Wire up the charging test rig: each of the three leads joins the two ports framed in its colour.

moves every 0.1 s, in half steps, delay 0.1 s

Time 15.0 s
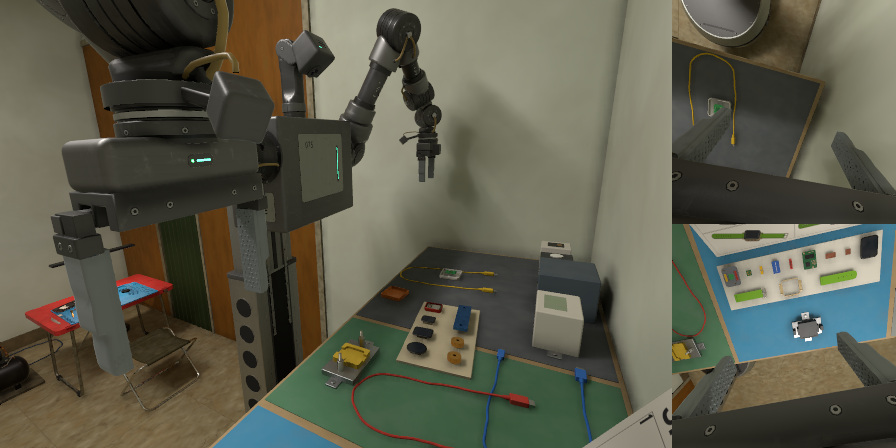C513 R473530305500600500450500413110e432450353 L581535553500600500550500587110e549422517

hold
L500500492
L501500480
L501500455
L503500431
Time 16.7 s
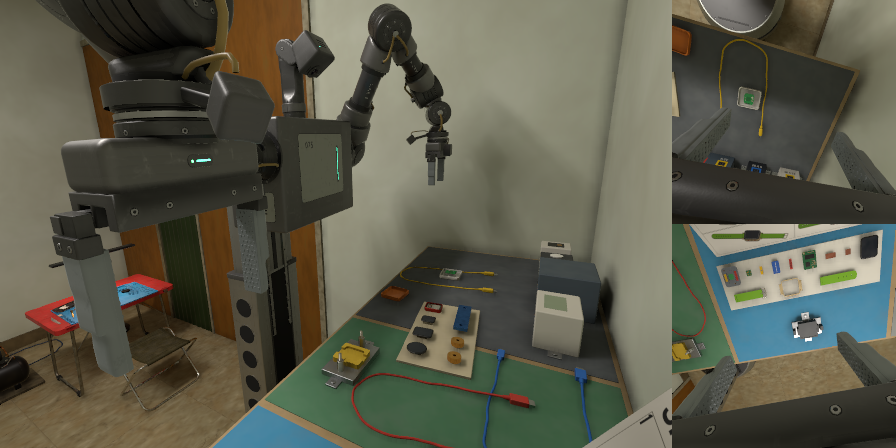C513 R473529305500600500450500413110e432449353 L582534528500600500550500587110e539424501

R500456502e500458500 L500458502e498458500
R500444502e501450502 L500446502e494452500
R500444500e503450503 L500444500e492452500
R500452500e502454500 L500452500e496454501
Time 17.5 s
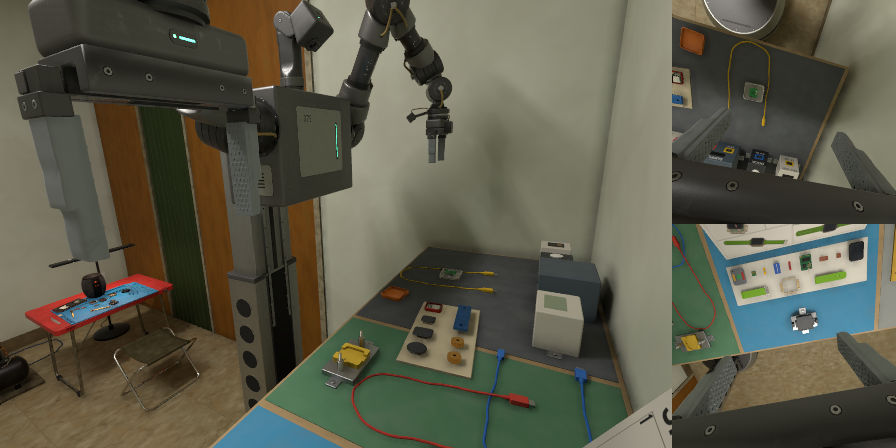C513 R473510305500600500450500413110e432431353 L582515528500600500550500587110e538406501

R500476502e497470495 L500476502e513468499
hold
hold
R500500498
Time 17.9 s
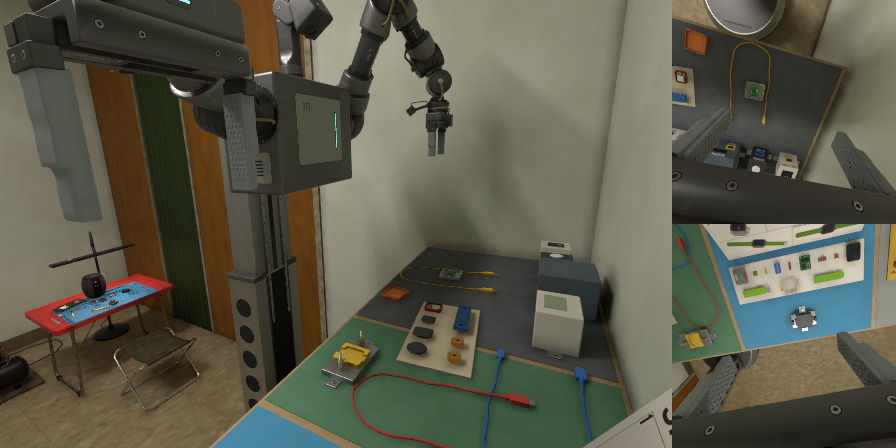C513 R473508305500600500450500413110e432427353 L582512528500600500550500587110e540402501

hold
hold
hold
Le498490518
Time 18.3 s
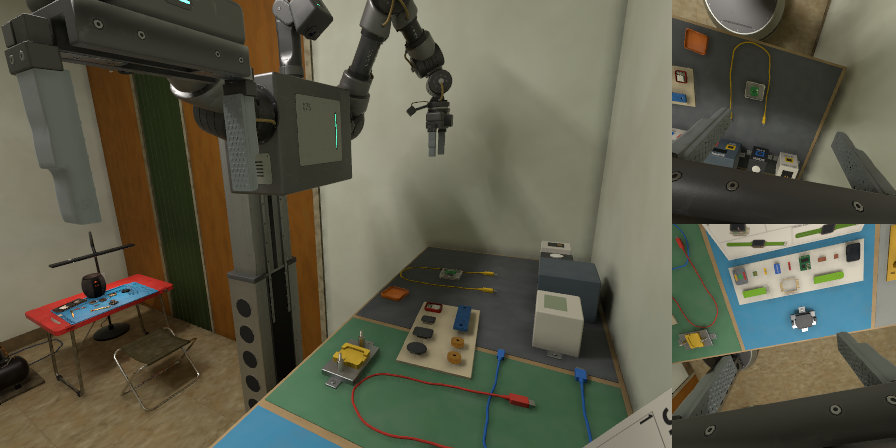C513 R473507305500600500450500413110e432427353 L582512528500600500550500587110e539402501

Le495480536
Le494480540
hold
hold
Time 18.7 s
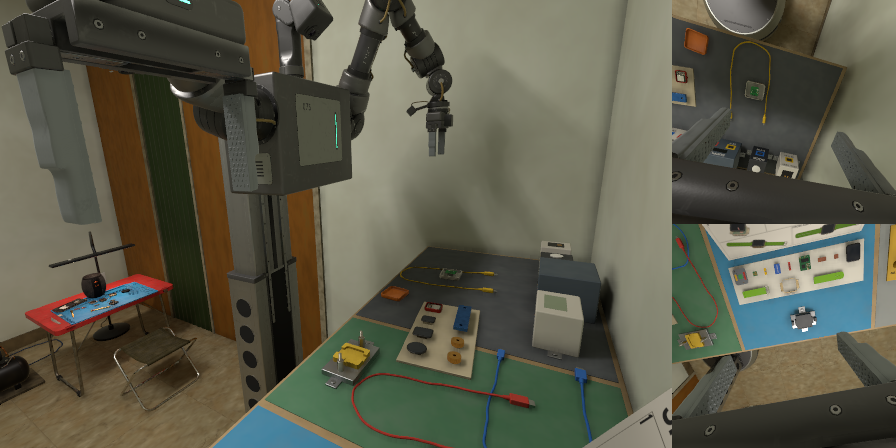C513 R473507305500600500450500413110e432427353 L582512528500600500550500587110e539399507

hold
L500500498
hold
hold
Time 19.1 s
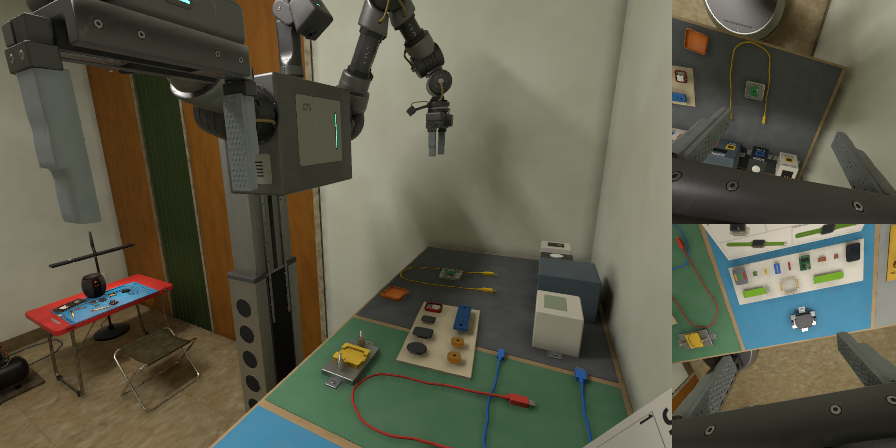C513 R473507305500600500450500413110e432427353 L582512528500600500550500587110e539399507

B499500503
B497500511
B494500525
R501498502 L499500504 B491500539
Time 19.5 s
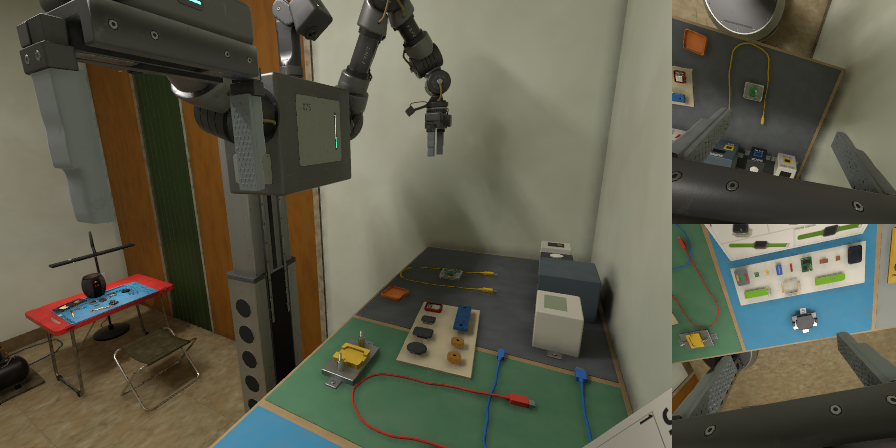C513 R475507305500600500452500412110e433427353 L581512531500600500548500588110e538399508

R503498505 B488499553
R505496505 B486499563
L499500506 B484499572
B483499575
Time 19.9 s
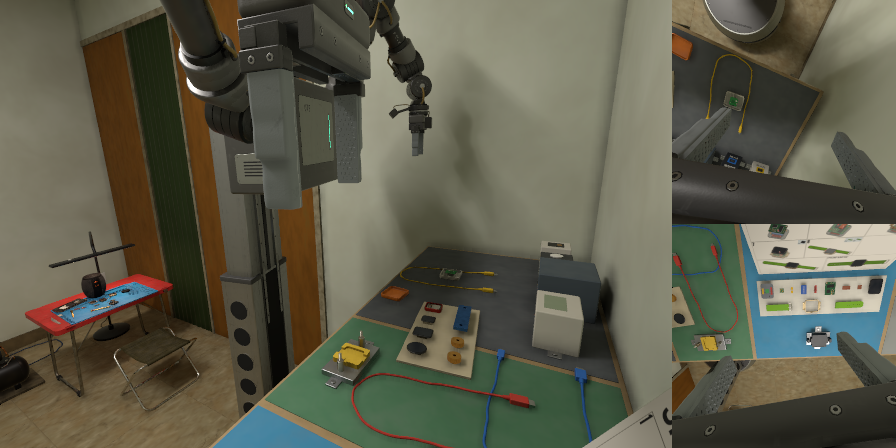C513 R505507314500600500469500405110e455427353 L567512555500600500531500595110e529399524

R500500502 B481499579
B481499580
B482499578
B484499572
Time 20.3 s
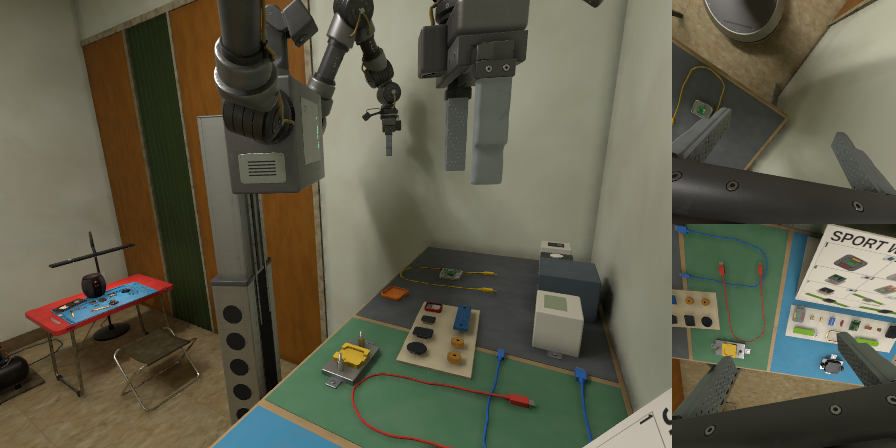C513 R537507331500600500491500400110e480427358 L544512579500600500509500600110e514399542

B485499563
B488499553
R499502496 B490499541
L501498496 B494500528
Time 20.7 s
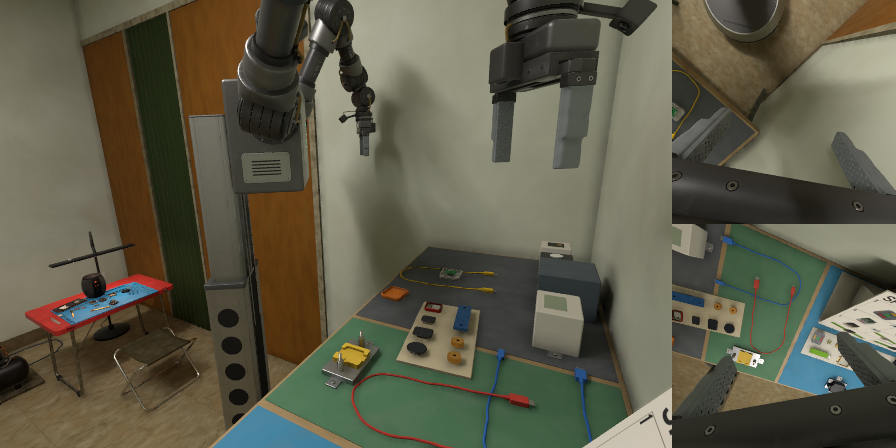C513 R557507348500600500507500400110e497427365 L525512594500600500494500600110e501399552

R497502495 B497500513
R497500495 L503500497
hold
hold
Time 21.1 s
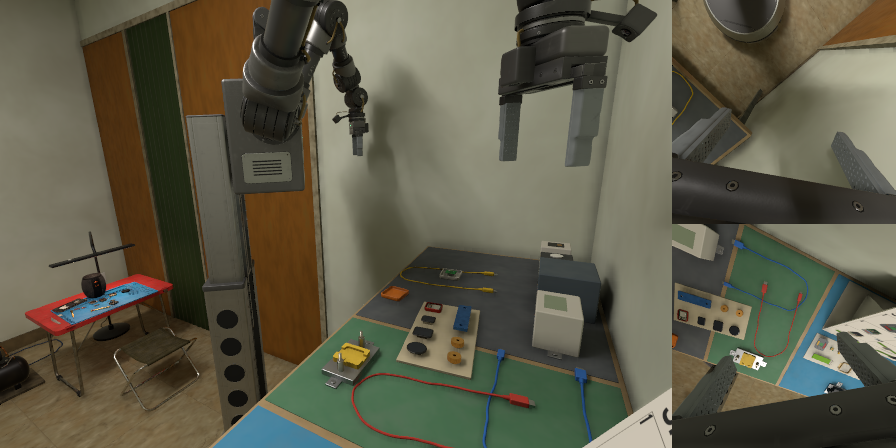C513 R559507350500600500509500400110e499427366 L522512595500600500491500600110e499399553

hold
hold
hold
R498500500
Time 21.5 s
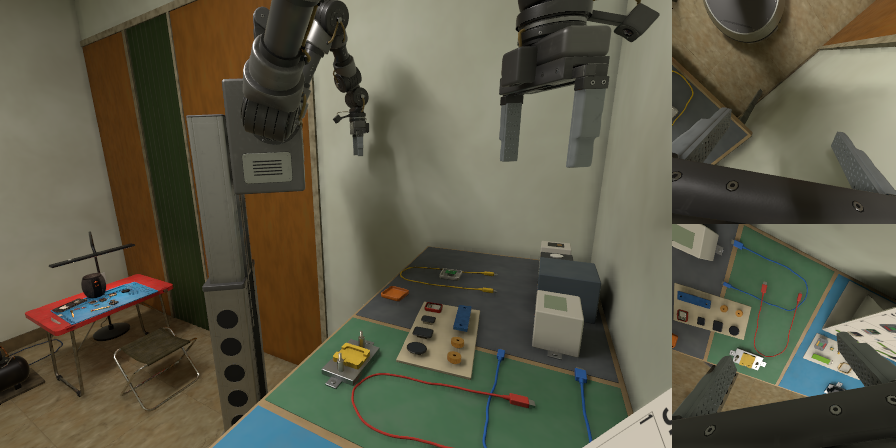C513 R559507350500600500509500400110e499427366 L522512595500600500491500600110e499399553

R496502493500502500500
R489502485500506498500
R482504475500510498500
R473506468501512496500
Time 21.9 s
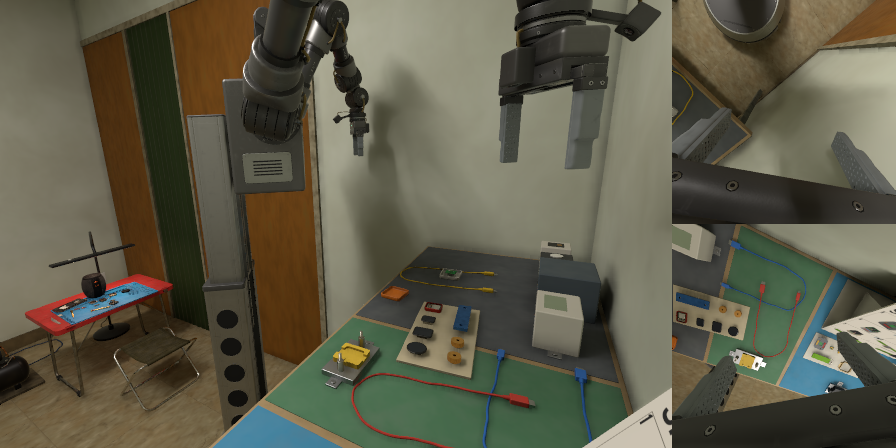C513 R558508347501600500505500400110e497428364 L522512595500600500491500600110e499399553

R467510461501514496500e468508482
R462514455501518496500e462508480
R456520452501522496500e457516475
R451528450501524496500e452526469
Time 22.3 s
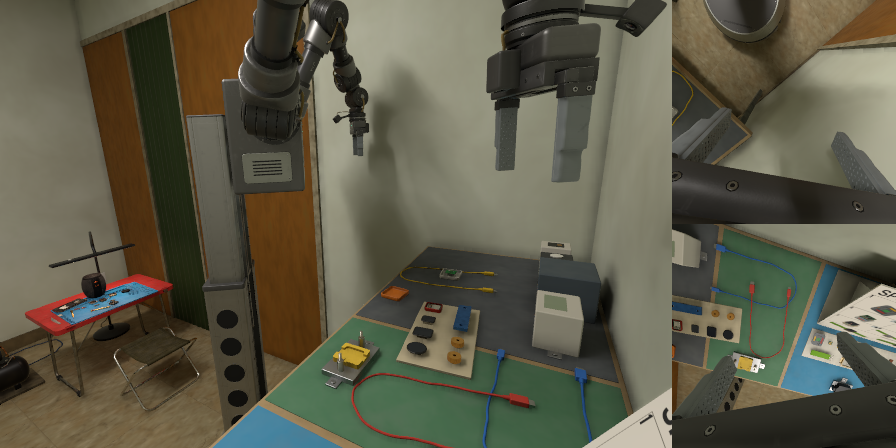C513 R551510339503600501495501400110e491430361 L522512595500600500491500600110e499399553

R446538451503524497500e450530469
R443548455505524497500e449538466
R442560459507526498500e449546465
R445570465509526498500
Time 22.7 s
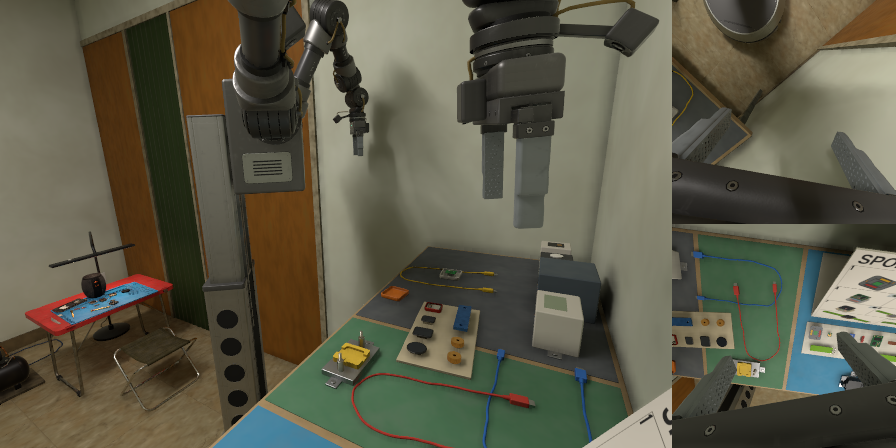C513 R540518330506600503478504403110e481436354 L522512595500600500491500600110e499399553

R450578477508526500500
R455588489510524500500
R463596501510522500500e470572472
R472600512512518503500e478580474
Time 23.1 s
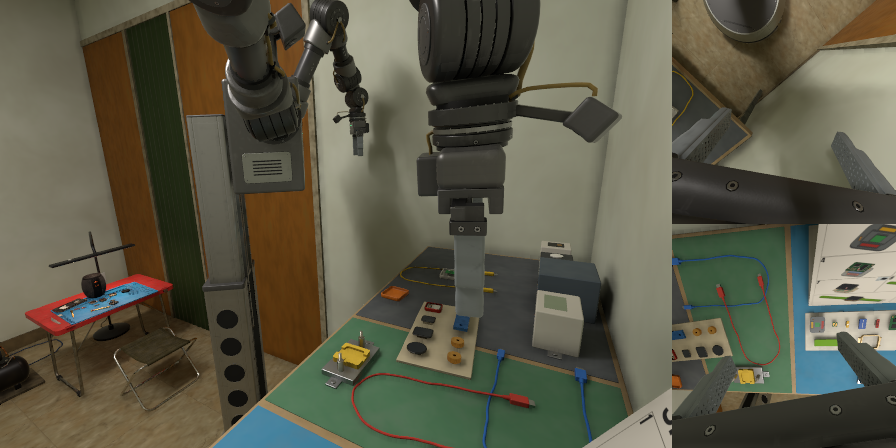C513 R529538326508599510459512409110e470452346 L522512595500600500491500600110e499399553

R483604525512516503500e489584477
R495604536512512503500e502582482
R509600548511510505500e514578487
R519594556509506504500e521578491
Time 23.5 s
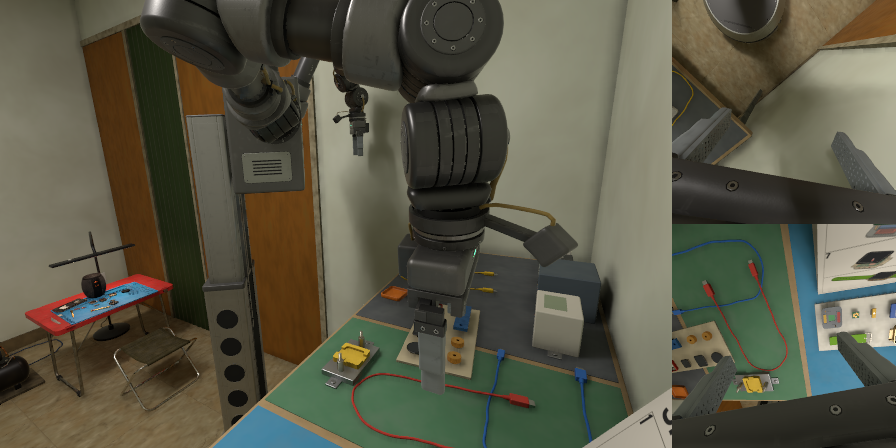C513 R528559332507598517451519415110e470468342 L522512595500600500491500600110e499399553

R528586563507504504500e533572498
R537576565505500503500e541562500
R543566567503498505500
R549556566501494502500
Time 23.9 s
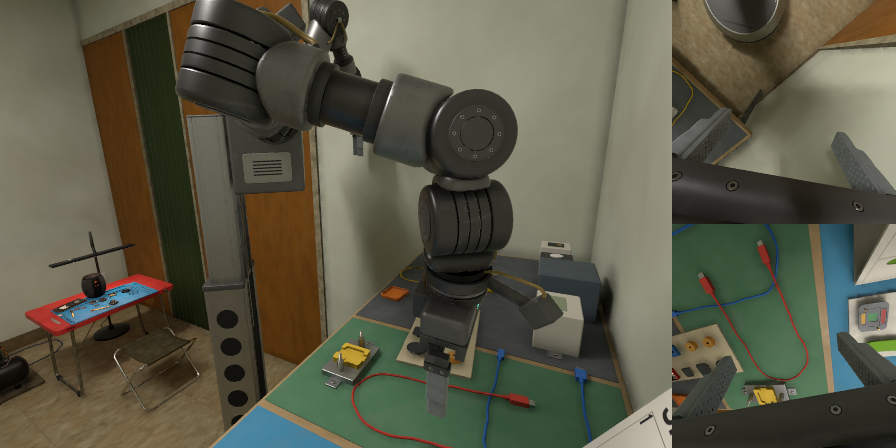C513 R535575345504598522449521416110e478482342 L522512595500600500491500600110e499399552

R554544563498494501500e559536511 Le502500500
R555532559496492501500e563526512
R563520555492492500500e568514515
R562514551490490500500e570508518
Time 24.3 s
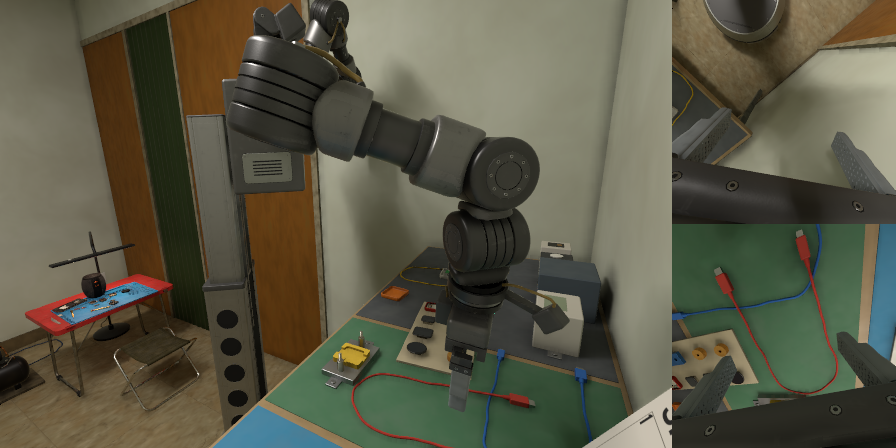C513 R546582357502598519454518413110e490487344 L522512595500600500491500600110e499399552

R555504536488492499500e555498518
R552498532488492497500e553492518
R548490522488494497500e551486517
R546486516486494497500e547480518
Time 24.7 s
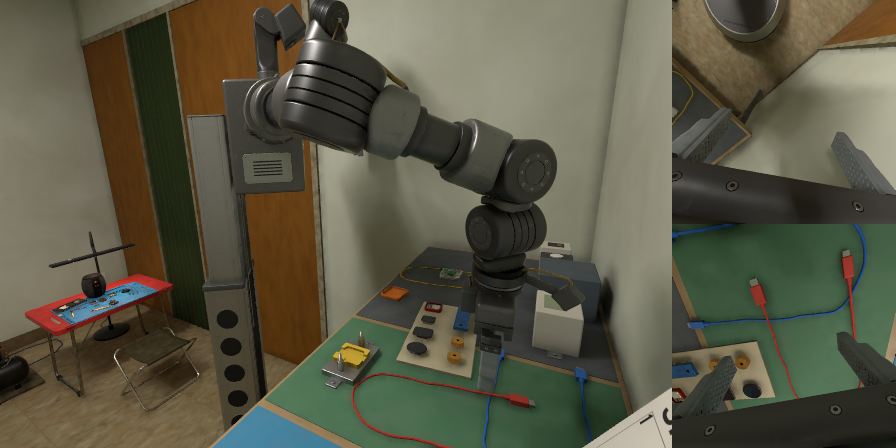C513 R556583363502599512458512410110e499487347 L522512595500600500491500600110e499399552

R543484511486494497500e543482517
R537482507486494497500e535482515
R530482503489496495500e524482510
R527482501491498496500e520480509
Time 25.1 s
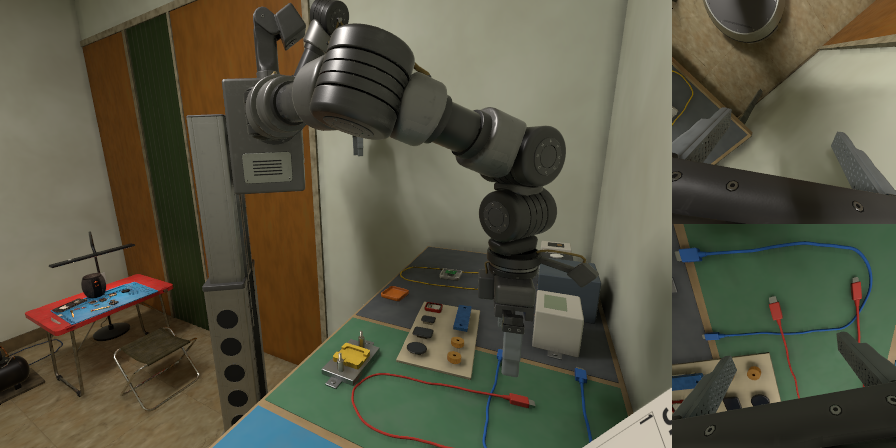C513 R565579365505600502462504407110e509482351 L522512595500600500491500600110e499399553

R519486499492498498500e518484509
R515490500494498499500e514490510
R510492500496498499500
hold
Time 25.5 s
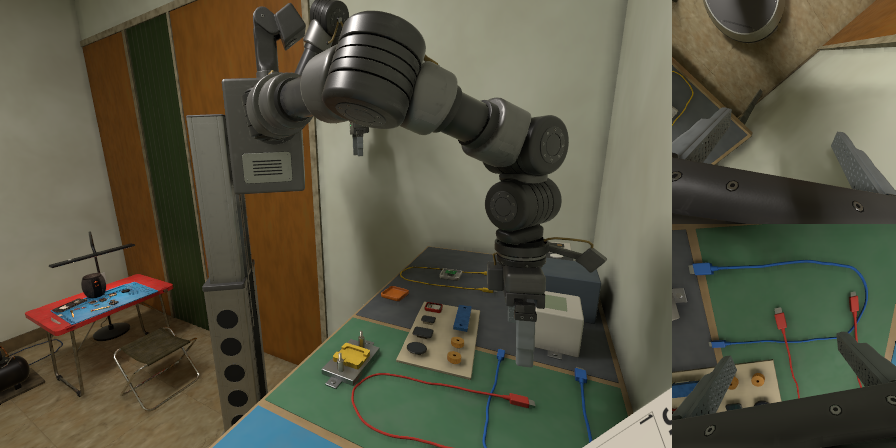C513 R568577365506600498463500407110e511480353 L522512595500600500491500600110e499399552

R502498500498500500500
hold
hold
R500516500500500500460
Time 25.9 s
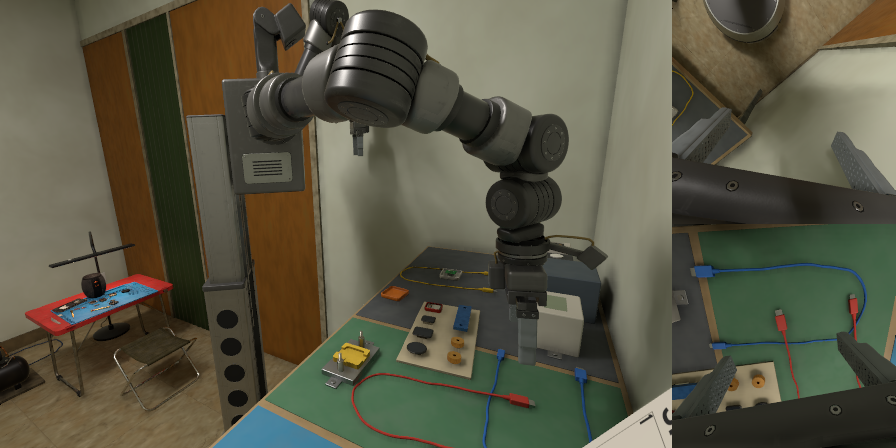C513 R569576365506600497463500407110e512480353 L522512595500600500491500600110e499399552

R500534500500500498460
R498560500500500498460
R498574500500500500460
R500570500500500500460
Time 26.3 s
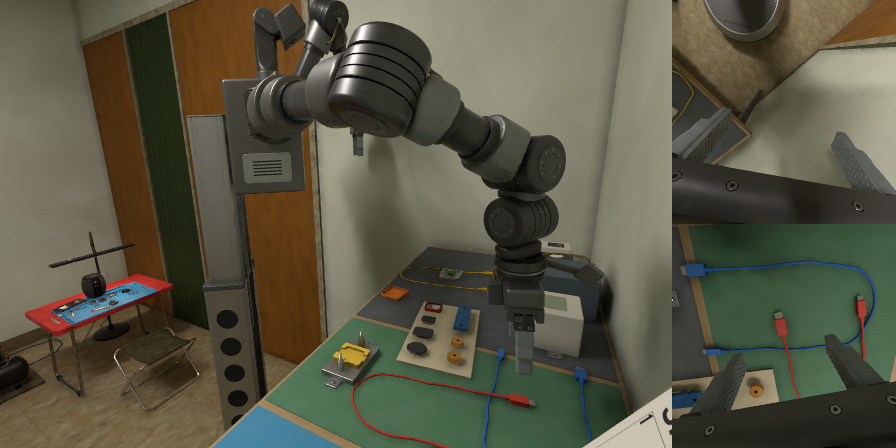C513 R568587365507600497463500407071e514484354 L522512595500600500491500600110e499399552

R502550500500500500460
R500524500500500498472
R498508501
hold
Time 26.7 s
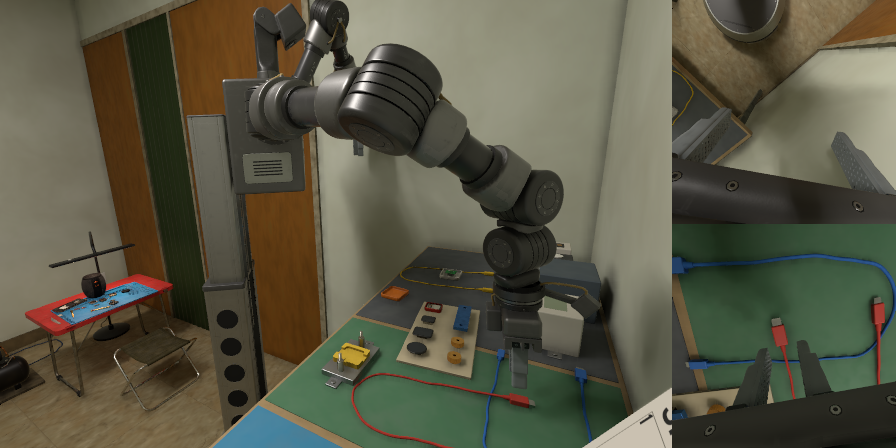C513 R569594365507600498463500407029e516488355 L522512595500600500491500600110e499399552

hold
hold
R506512501503500505497
R509528504504500509500e537508526
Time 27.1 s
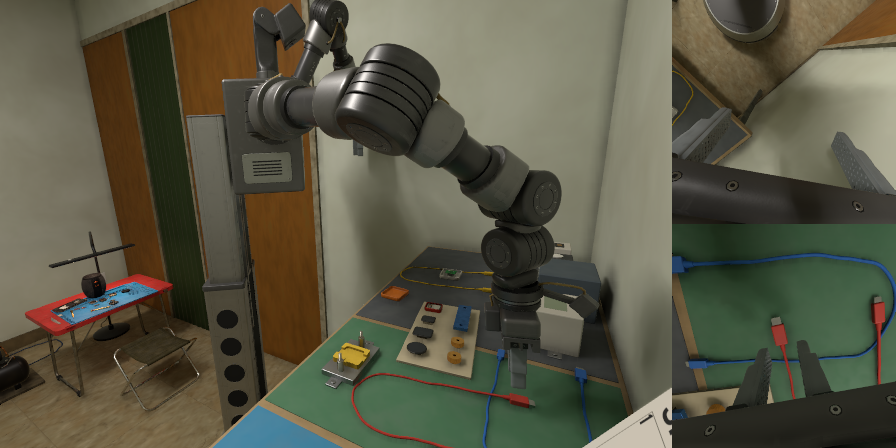C513 R569595365506600498463501407026e516488356 L522512595500600500491500600110e499399552

R509546504503500511500e547518534
R509552504503500511500e541532535
R504544501e525534523
R502528500e513518514
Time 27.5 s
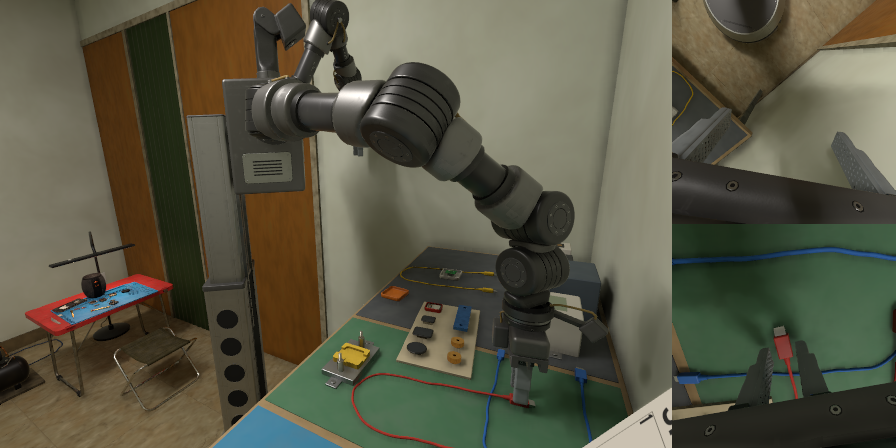C513 R570604366499600501463500407026e524493362 L523512595500600500491500600110e499399552

R499512498
hold
R500500502
hold
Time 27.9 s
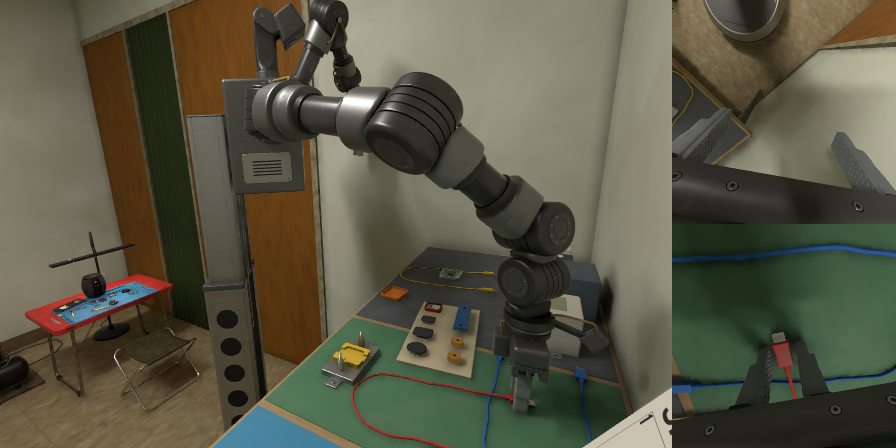C513 R570606365499600501463500407026e525494363 L522512595500600500491500600110e499399552

hold
hold
hold
R498498500500500500474
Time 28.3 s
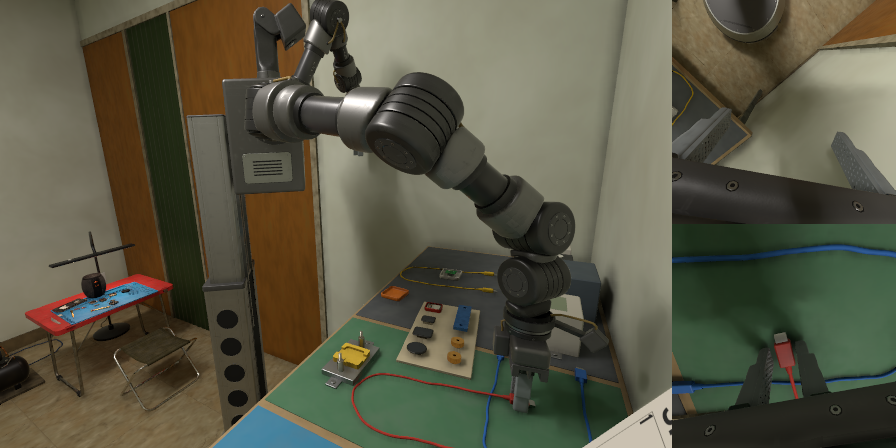C513 R570606366499600501463500407026e525494363 L522512595500600500491500600110e499399552

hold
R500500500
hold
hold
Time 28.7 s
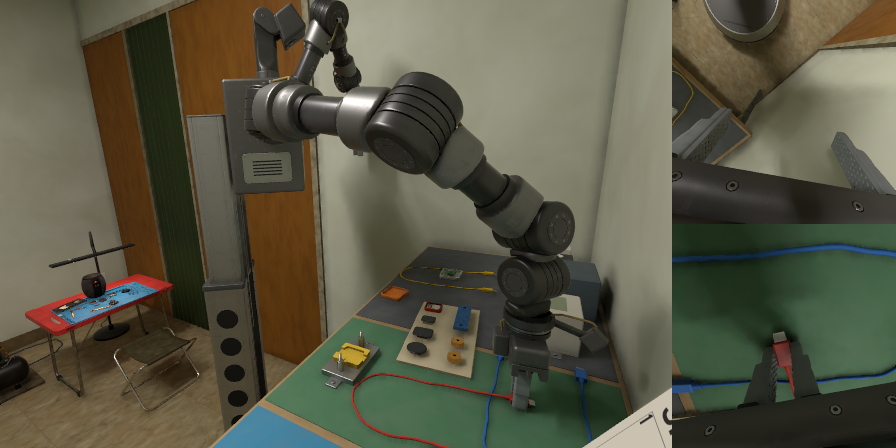C513 R570606366499600501463500407016e525494363 L522512595500600500491500600110e499399552

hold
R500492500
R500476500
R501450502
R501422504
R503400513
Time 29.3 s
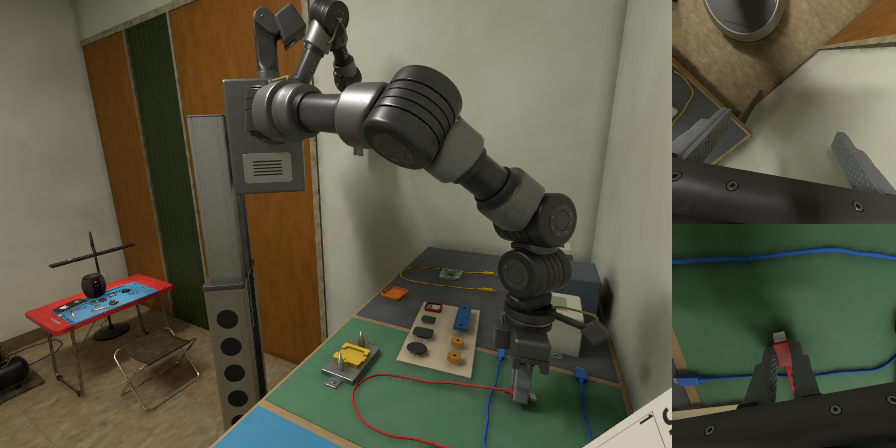C513 R571599366499600501463500407016e522489360 L522512595500600500491500600110e499399552

R506388524
R512380536e492438492
R516374543
R521370557
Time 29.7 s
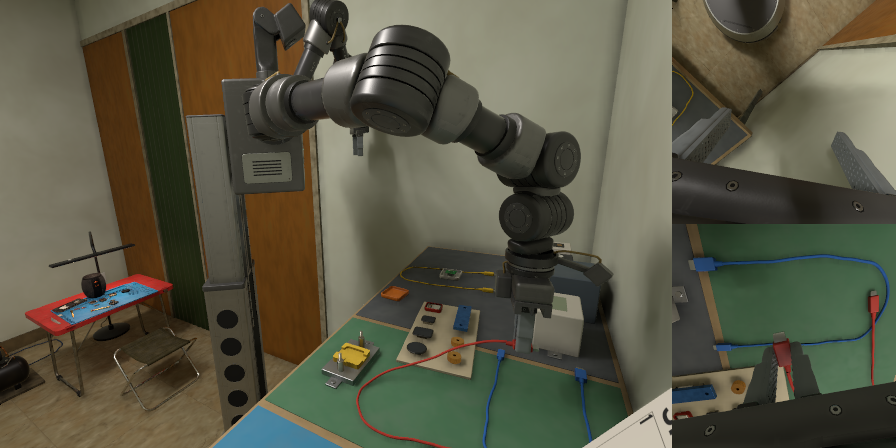C513 R572579370500600501463501407016e520481358 L522512595500600500491500600110e499399552

R524376570
R527396589500498502500e538434538
R534422610500496502500e552434554
R539448625500490500500e565452568
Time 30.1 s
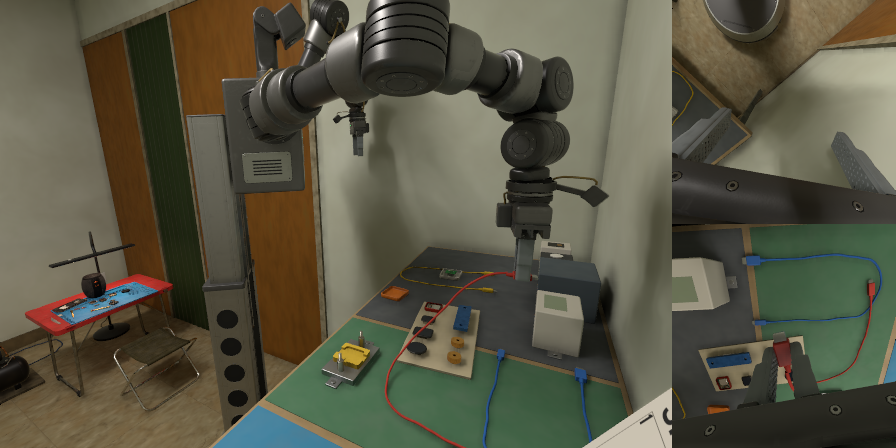C513 R577553386500600501464500407016e526465365 L522512595500600500491500600110e499399552

R541476632500482500500e570474575
R542500636500476500500
R543518634502472500500
R543532634502474500500
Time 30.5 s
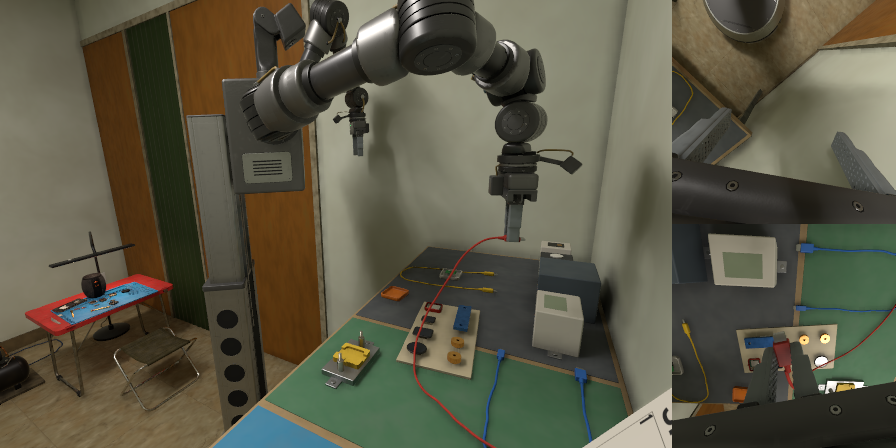C513 R586549413500600500477500403016e541462382 L522512595500600500491500600110e499399552

R542544628500478500500
R542560622500484500500e561532608
R542578612500490498500e553554602
R542594597e544568598
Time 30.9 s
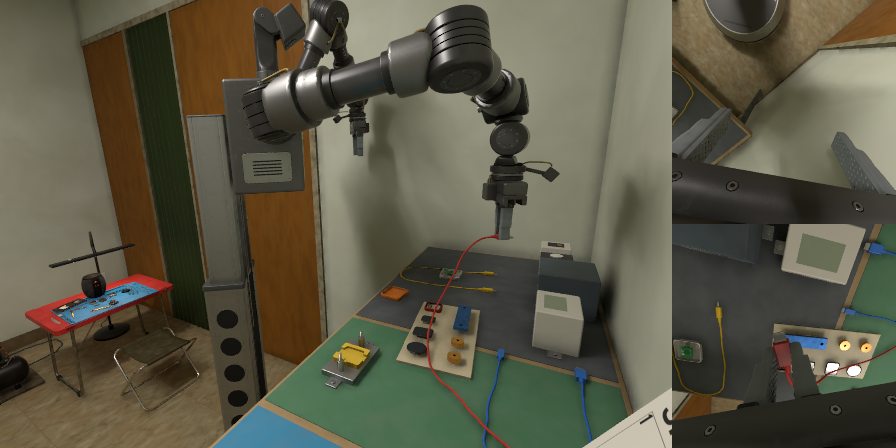C513 R594559438498600500491500400016e554469403 L522512595500600500491500600110e499399552

R538608580
R538614561500512500500
R540610537500528498500
R546596514500550498500
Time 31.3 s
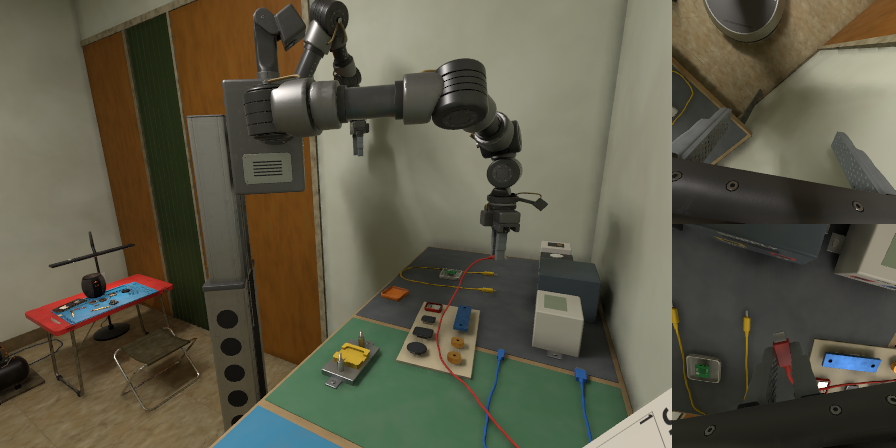C513 R601578453498600500489500401016e559482418 L522512595500600500491500600110e499399552

R550578488500568498500e495590563
R548556475500564498500e493576562
R536532470500538500500
R526510480499514498500
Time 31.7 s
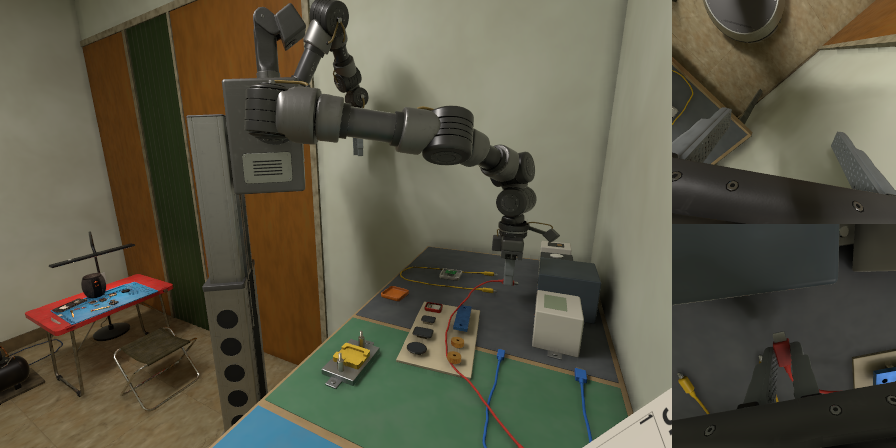C513 R610595454499600501452500412016e559500433 L522512595500600500491500600110e499399552

R515500489
hold
hold
hold
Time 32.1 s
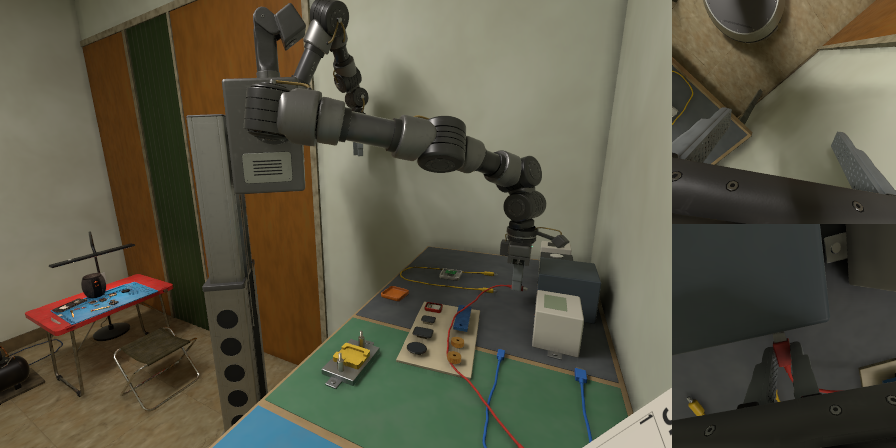C513 R614596451500600501447500415016e558502439 L522512595500600500491500600110e499399552

R503502495
R509502490
R511502488
R513500489
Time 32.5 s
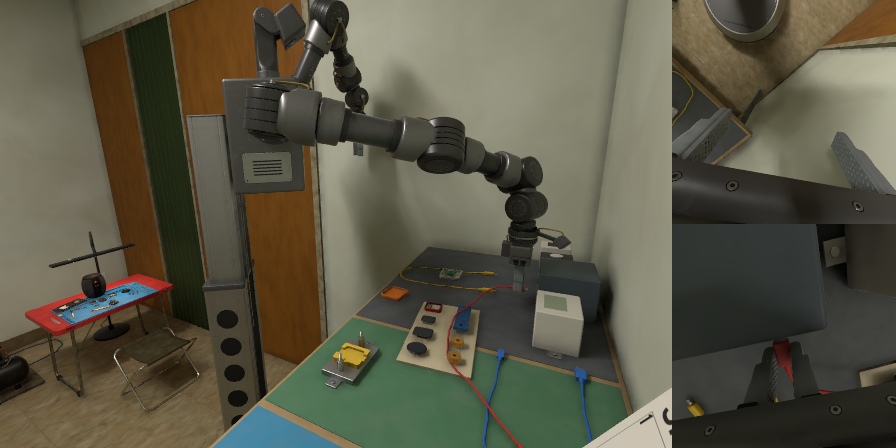C513 R615596450500600501447500415016e558504442 L522512595500600500491500600110e499399552

R510498494
hold
hold
R500500500
